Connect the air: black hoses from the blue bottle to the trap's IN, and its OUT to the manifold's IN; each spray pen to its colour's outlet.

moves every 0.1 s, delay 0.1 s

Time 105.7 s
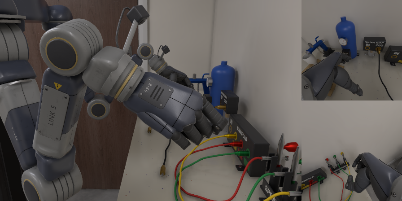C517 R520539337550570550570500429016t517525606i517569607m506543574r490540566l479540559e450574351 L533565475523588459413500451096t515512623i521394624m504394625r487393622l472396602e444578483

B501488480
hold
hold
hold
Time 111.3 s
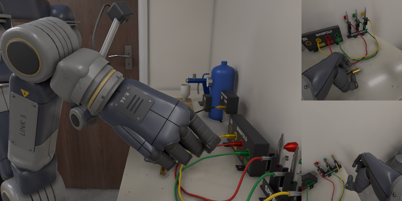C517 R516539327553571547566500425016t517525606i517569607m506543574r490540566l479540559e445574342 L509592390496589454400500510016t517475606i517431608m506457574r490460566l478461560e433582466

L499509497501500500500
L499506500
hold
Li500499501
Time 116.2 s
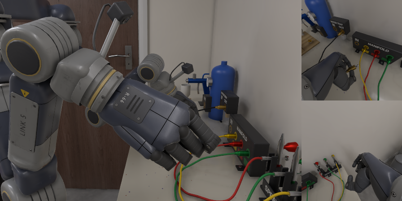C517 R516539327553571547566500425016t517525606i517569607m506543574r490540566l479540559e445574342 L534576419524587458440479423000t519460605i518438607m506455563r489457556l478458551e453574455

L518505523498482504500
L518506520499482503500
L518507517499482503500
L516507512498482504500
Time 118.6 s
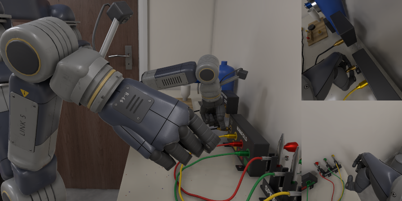C517 R516539327553570547566500425016t517525606i517569607m506543574r490540566l479540559e445574342 L560583430523591467490468406000t518460605i518438607m506455563r489457556l478458551e475552447

hold
hold
hold
L504498500
L506498499
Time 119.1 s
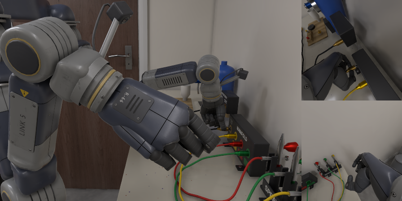C517 R516539327553571547566500425016t517525606i517569607m506543574r490540566l479540559e445574342 L561583430524591467490468406000t518460605i518437607m506455563r489457556l478458551e476552447

L506497499
L505496499
L505497498
hold
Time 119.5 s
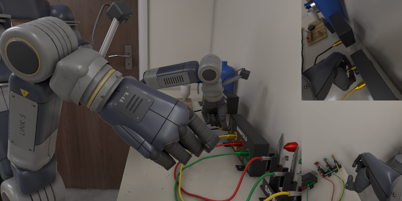C517 R515539327553570547566500425016t517525606i517569607m506543574r490540566l479540559e445574342 L562583430523592467491468406000t518460605i518437607m506455563r489457556l478458551e477550447

L505498498
L505499498
L507498499
L507497499
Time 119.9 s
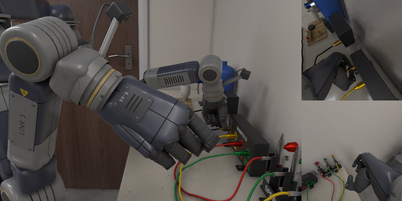C517 R515539327553570547566500425016t517525606i517569607m506543574r490540566l479540559e445574342 L562583430524592467491468406000t517460604i518437607m506455563r489457556l478458551e477550446

L504497500
L501498500
L500498500
hold
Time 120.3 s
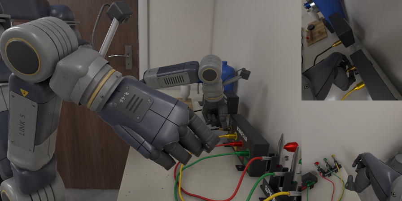C517 R516539327553571547566500425016t517525606i517569607m506543574r490540566l479540559e445574342 L562583430524591467491468406000t517460604i518437607m506455563r489457556l478458551e477550447

hold
Lt503480486i505524486
Lt501493496i502509497
L500498500500500498500t500501500i500500501
L500499500499499496500t500502500i500498500
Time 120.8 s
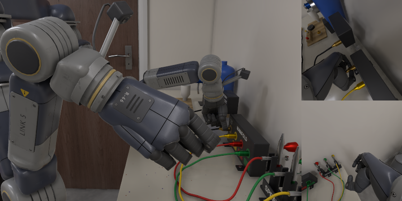C517 R516539327553571547566500425016t517525606i517569607m506543574r490540566l479540559e445574342 L562583430524591467491468406000t517460605i518437607m506455563r489457556l478458551e477551447

L497501500499496492500t500503500i499497499
L494501501500493487500
L491501501500492484500e481524507
L491501501499492484500i500501500
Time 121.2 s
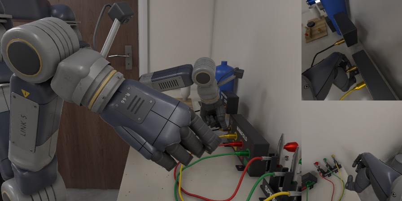C517 R516539327553571547566500425016t517525606i517569607m506543574r490540566l479540559e445574342 L562583430537588468493469405004t517463605i517434607m506455563r489457556l478458551e472557447

L492501502499492484500t500505501i500503500m500501504r500500503l501502503
L493501502499492484500t500506501m500500506r500501503l500501503
L493501502500492484500i500501501m500500506r500502507l500501503
L494502501500492484500m500500506r500501504l501502504
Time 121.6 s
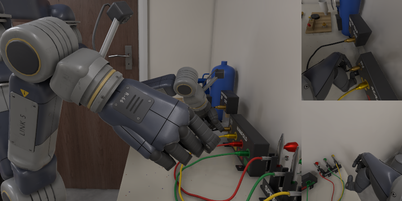C517 R516539327553571547566500425016t517525606i517569607m506543574r490540566l479540559e445574342 L560583431560575474497469405007t517467606i518436607m506456567r490458558l478459553e463566450

L496501501499492484500m500501505r500500504
L498500501499492485500t500501500m500500502r500500502l501501503
L499500500500495491500m500500502r500500503
Lr500500503l500500502
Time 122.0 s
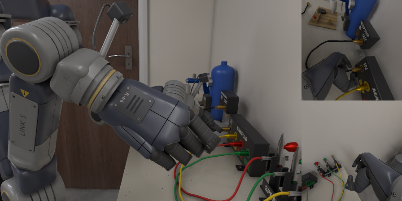C517 R516539327553571547566500425016t517525606i517569607m506543574r490540566l479540559e445574342 L559583431579559482501469405009t517470606i518435608m506456573r490459563l479461557e456571452

Lr501500503
Lm500501501r501501503
Lt500499500i500502499l501500501
L499500502499500500500t500495500i501506499r499500500
Li501505500
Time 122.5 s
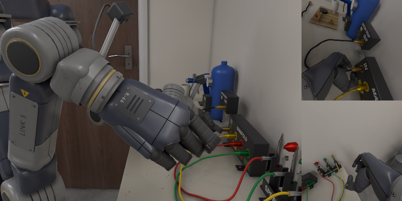C517 R516539327553571547566500425016t517525606i517569607m506543574r490540566l479540559e445574342 L559583431581557483502470405009t517470606i518436608m506457574r491460567l479461559e456571452

Li500505500r500500499
Li500505500m500499500r500500499
Lt500499500i500505500
Lt500498501i500500499
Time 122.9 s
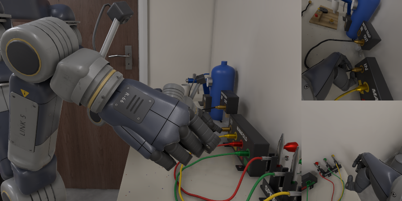C517 R516539327553571547566500425016t517525606i517569607m506543574r490540566l479540559e445574342 L559583431580557483502469405001t517465606i518442608m506457574r490460566l479461560e456571452

Lt500497500i500499499
Lt500497500
Lt500497499
Lt501494496i501508497m500500499r500500499l500500499
Lt503482488i504518489m500500497r500500497l500500498
Lt505474479i507526479l500500497
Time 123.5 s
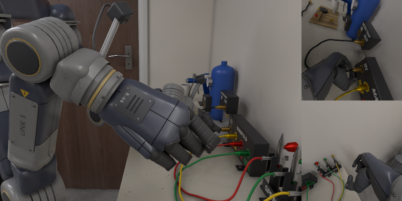C517 R516539327553571547566500425016t517525606i517569607m506543574r490540566l479540559e445574342 L559583431580557483502469405000t517461606i518443608m506456574r490460565l479461559e456571452

Lt505472477i507527477m500500497r500500497
Lt505472476m500500497r500500497l501499497
Lt505472477m500500497r500500497
Lm500500497r500500497l501499498
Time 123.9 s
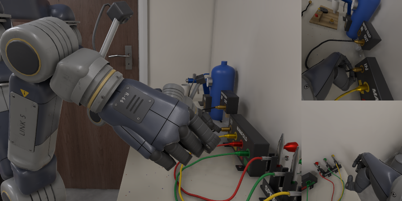C517 R516539327553571547566500425016t517525606i517569607m506543574r490540566l479540559e445574342 L559583431580557483502469405000t518461606i518443608m507456569r490460561l479460555e456571452

Lt505472475i507529475m500500497r500499497l500500498
Lm500500497l500500498
Lm500500497r500499498l500500498
hold
L500499501t506472475m500499498r500499498l500499499
L501498501
L502497501
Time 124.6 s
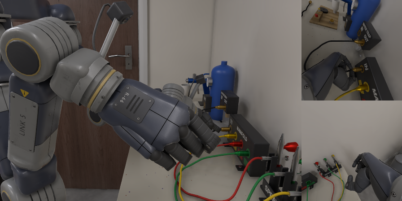C517 R516539327553571547566500425016t517525606i517569607m506543574r490540566l479540559e445574342 L559583431581557483502469405000t517460606i518443608m507456564r490459558l479460552e456572452

L504496501m500500499r499499499l500499499
L505497500
L505497500
hold
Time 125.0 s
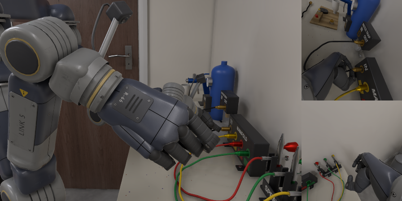C517 R515539327553570547566500425016t517525606i517569607m506543574r490540566l479540559e445574342 L559582431580557483502469405000t517460606i518442608m507455563r490458556l478458551e456571452

hold
L508498500
L510498500
hold
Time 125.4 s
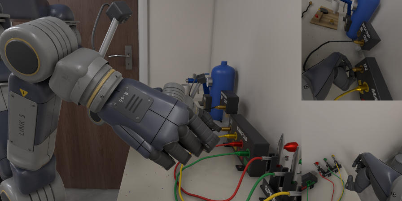C517 R515539327553570547566500425016t517525606i517569607m506543574r490540566l479540559e445574342 L559582431580557483502469405000t517459605i518441607m507455562r490458556l478458551e457571452

L509498500
hold
hold
hold
L503498501
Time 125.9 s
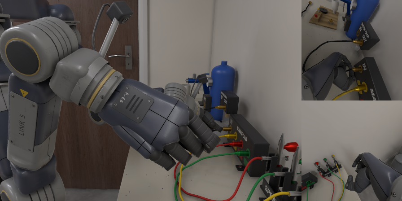C517 R516539327553570547566500425016t517525606i517569607m506543574r490540566l479540559e445574342 L560582431580557483502469405000t517459605i518441607m507455562r490458556l478458551e457570451

L500498501
hold
hold
hold
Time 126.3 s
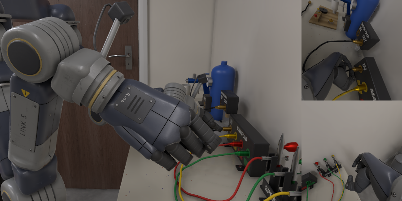C517 R516539327553571547566500425016t517525606i517569607m506543574r490540566l479540559e445574342 L560582431580557483502469405000t517459605i518441608m507455562r490458556l478458551e457571451

L500499501t505476480i507528479m500500501r500499501l500500501
L499499501t502489491i503515490m500501505r500501504l500500503
L498497501t500509499i500497498m500502508r500502508l501502506
L497495501t499515501i498489500m500500506r500501506l501502505
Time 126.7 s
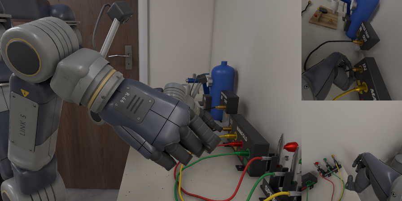C517 R516539327553571547566500425016t517525606i517569607m506543574r490540566l479540559e445574342 L560582431580557483502469405000t518460605i519442608m507456566r490458559l478458553e457571452

L494490501t499517503i497487501m500500506r500500503
L490487502t499511502i498491501m500500505r500500504l500500502
L486485504501503500500t500503500i500498500r500500503
L482485507502506500500r500500502l500500502
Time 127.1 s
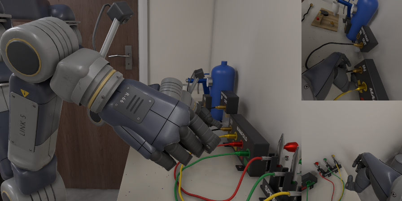C517 R516539327553571547566500425016t517525606i517569607m506543574r490540566l479540559e445574342 L557578431580557482501469405018t517476607i517430608m507457574r490459565l478460558e456571452

L480487510503510500500
L479490512504513500500r500501500
L479493514505515500500l501501501
L478495515505517500500
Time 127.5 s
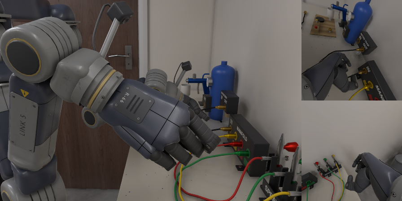C517 R516539327553571547566500425016t517525606i517569607m506543574r490540566l479540559e445574342 L549573434577558474488473404017t517476607i517431608m507457574r490459566l478460559e449576457

L478497515506517500500
L478498516506517500500
L478498516506518500500
L478498516505518500500
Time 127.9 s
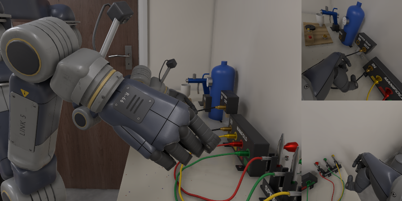C517 R516539327553571547566500425016t517525606i517569607m506543574r490540566l479540559e445574342 L538572441567562459461482410017t517475606i517431608m507457575r490460566l479461560e437581465

L478499515505517500500
L478500515506517500500
L479500515506518500500
L479499515506518500500
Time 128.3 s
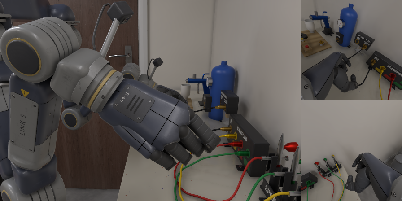C517 R516539327553571547566500425016t517525606i517569607m506543574r490540566l479540559e445574342 L530572446556565449441488420017t517475606i517431608m507457575r490460566l479461560e425584469

L478499515506518500500
L478500515506518500500
L479501515506518500500
L479502514506518501500
